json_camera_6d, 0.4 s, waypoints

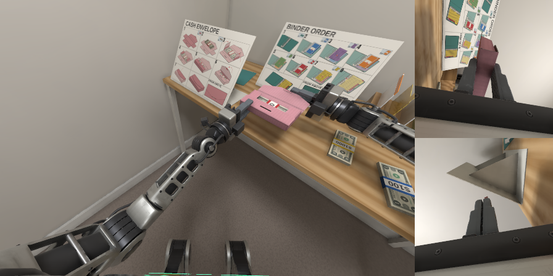R 311 -166 519, -68 -55 48, 8 59 80, 1. L 139 -107 492, 71 -63 32, -13 -56 -82, 24. Base. Camera 1200, 0 -66 -75
{"right": {"position": [0.311, -0.166, 0.519], "rotation": [0.725, -0.586, 0.362, 0.081, 0.594, 0.800], "gripper": 0.001}, "left": {"position": [0.139, -0.107, 0.492], "rotation": [-0.695, -0.538, 0.478, -0.129, -0.560, -0.818], "gripper": 0.024}, "base": [0.000, 0.000, 0.000]}

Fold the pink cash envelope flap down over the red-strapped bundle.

{"right": {"position": [0.309, -0.166, 0.519], "rotation": [0.724, -0.579, 0.374, 0.075, 0.605, 0.793], "gripper": 0.032}, "left": {"position": [0.139, -0.108, 0.492], "rotation": [-0.698, -0.536, 0.474, -0.129, -0.557, -0.820], "gripper": 0.015}, "base": [0.001, 0.000, 0.000]}
